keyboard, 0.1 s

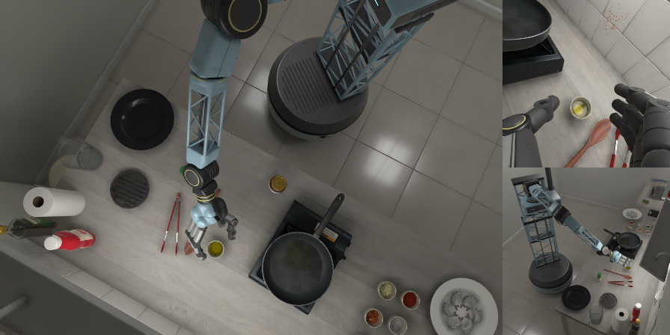R -111 1125 -102, 10 60 -80, -87 -33 -36, 95, tips 0 -60 176, 30 57 178, 0 57 178, -30 57 178. Camera 1260, 1 99 13, 100 -1 0

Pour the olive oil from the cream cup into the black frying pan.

> f9 s4
